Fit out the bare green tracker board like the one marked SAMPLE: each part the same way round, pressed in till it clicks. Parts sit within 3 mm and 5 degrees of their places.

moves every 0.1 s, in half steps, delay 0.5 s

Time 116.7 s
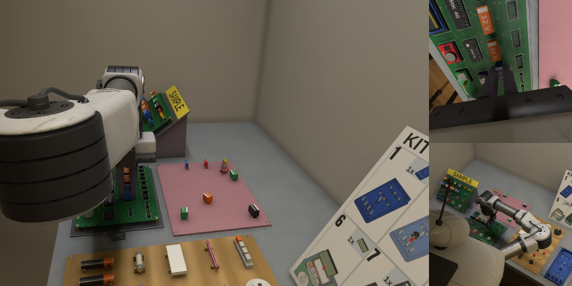C524 R461605406501600500597499525012e465539316

hold
hold
R500498500500500500510
R500498500500500500506
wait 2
R500496500
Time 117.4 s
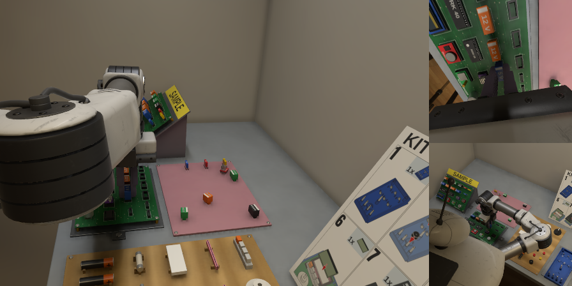C524 R461605406500600500597500525012e465539316

R500476500
R502458501500502500500
R506464507500516500500
R512482518500538500496
R522494535500570500500
R531498546500598500500
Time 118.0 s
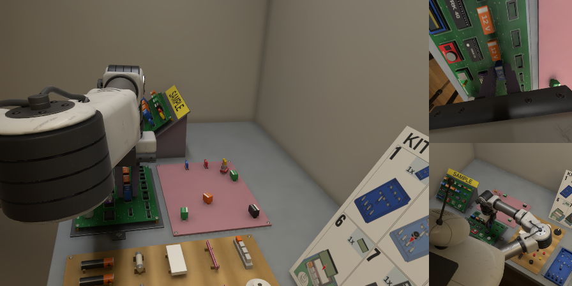C524 R461604406500600500597500525018e465538316

R535500552500612500500
R535500552500616500500
R534500553501616498500e508488553
R534500553501616498500
R537500552501616498500
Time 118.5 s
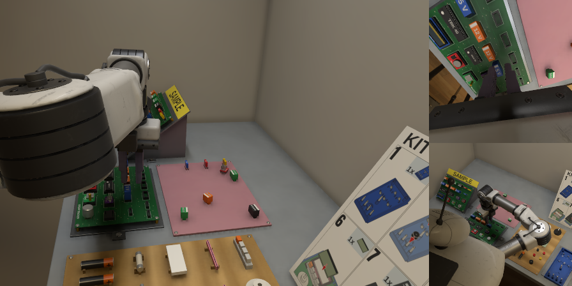C524 R464598411500600500599500489018e466532322

R537500552500616500500
R534500553500614500500
R534500553501614498500
R535500552501616498500
R535500552501616498500
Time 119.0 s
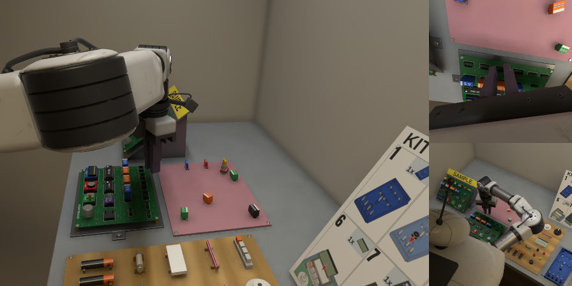C524 R473598424501600500543500410014e467529336

R537504552500616500500
R533510551500610500500
R526520537501584498500
R516528524501552498500
R509520510501526498500
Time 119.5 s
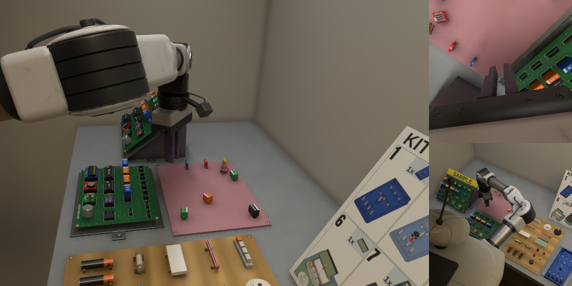C524 R482598438501600500446500416014e467526351

hold
hold
R498500499
hold
hold
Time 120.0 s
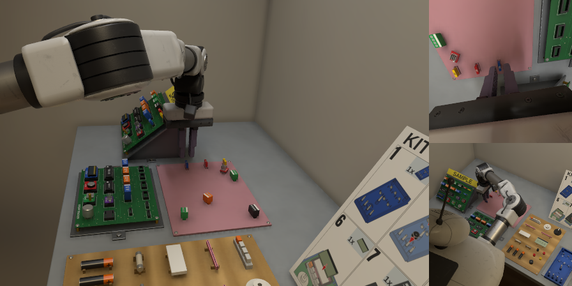C524 R489602447501600500404501474014e466527361

hold
R500510500499498502500
R500520500
R500526500
R500524500
R499516502
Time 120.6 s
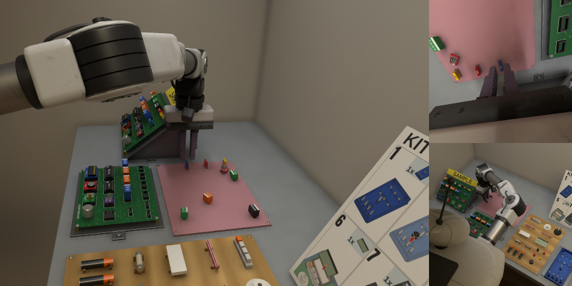C524 R489602447501600500403501475014e466527361

R499508502
R500504500
hold
R500500500500500500486
hold
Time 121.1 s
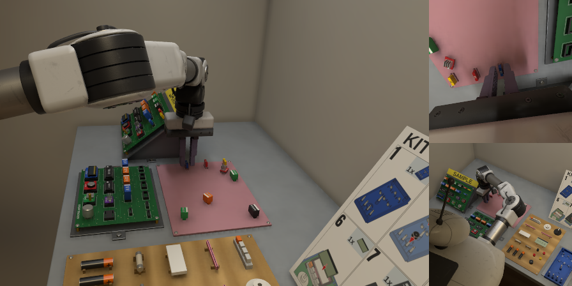C524 R489607447501600500403500475014e467530362

hold
hold
hold
hold
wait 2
R493472482
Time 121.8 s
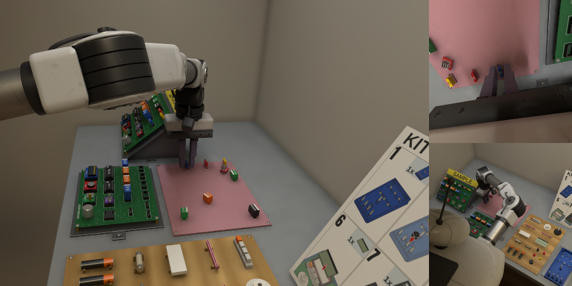C524 R489608448501600500403500475007e467530362

R484444461
R465436429
R458454404e491452398
R452478388e493478382
R450492386e493500378
R450498388e484498383
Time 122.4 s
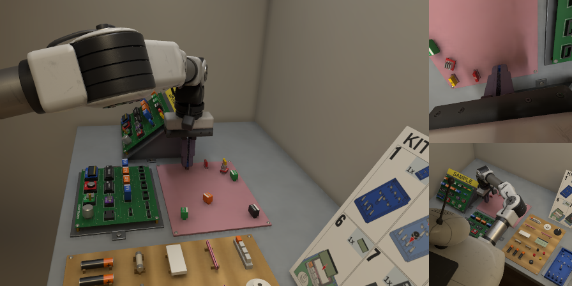C524 R487603444501600500403501474004e467526358

R450500388e476494388
R450506388e474514383
R454512394e470522390
R465522418
R476530449499502502500
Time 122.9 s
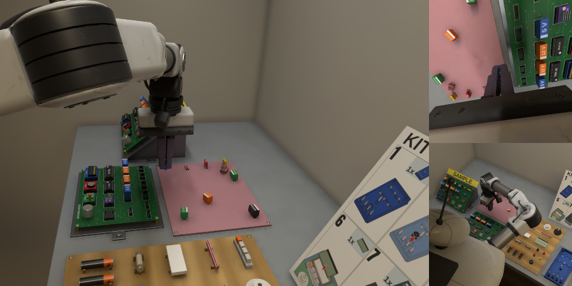C524 R475596418501600500403501474004e464520330

R489530474
R499522487
hold
hold
R500500500
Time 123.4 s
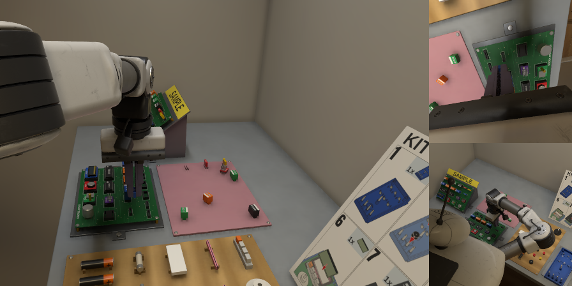C524 R465600395501600500403501475004e457523307

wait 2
R499512502
R500526504
R499528502
R500530500
hold
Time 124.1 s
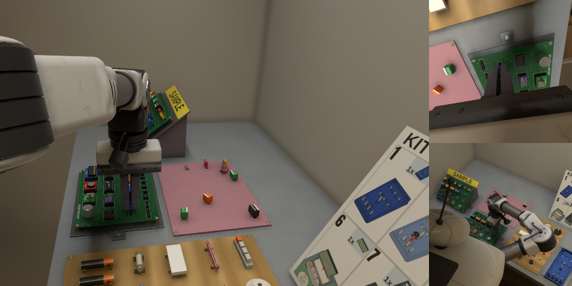C524 R465603393500600499403500475004e457524306

hold
hold
R500526500500500500507
hold
hold
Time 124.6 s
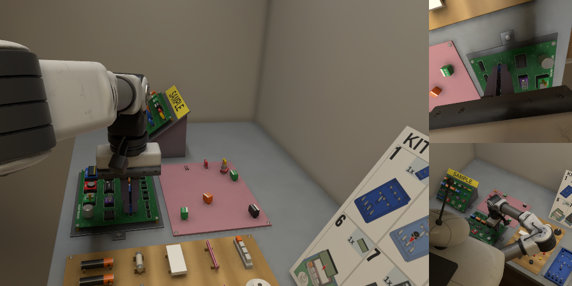C524 R465605394501600500403501475004e457525307

hold
R500522500499500502507
R501522498499500502500
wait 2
R500516500
R500508500
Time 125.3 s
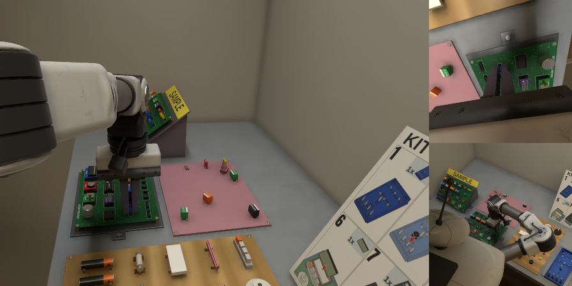C524 R465606394501600500403501475005e457525306

R501504498
R501498498500500500507
hold
hold
hold
hold
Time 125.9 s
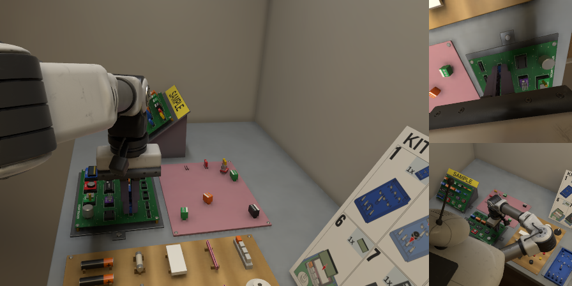C524 R465606394500600500403500475005e457525306

R500498500498500499510
R501498498498500499508
hold
hold
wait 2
R499490502
